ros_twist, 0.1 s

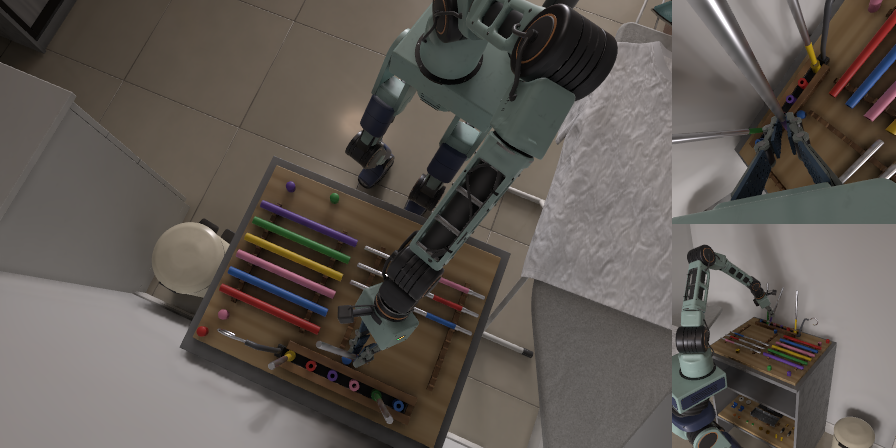R 664 218 165, 55 6 -83, -37 -88 -31, 10. Base. Camera 647 159 1100, -17 -14 -97, -60 80 -1

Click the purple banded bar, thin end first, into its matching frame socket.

twist: {linear: {x: 0.094, y: -0.041, z: -0.003}, angular: {x: -0.72, y: -0.91, z: 0.46}}
gripper: {position: 0.000}
cmd_vel: {linear: {x: 0.000, y: 0.000}, angular: {z: 0.00}}
